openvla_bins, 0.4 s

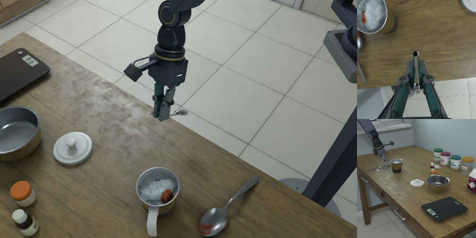R -39 -15 767, -14 84 52, -70 -46 55, 6. Camera 718, 0 -63 -77

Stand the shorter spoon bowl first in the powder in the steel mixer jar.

126 132 85 84 89 124 0
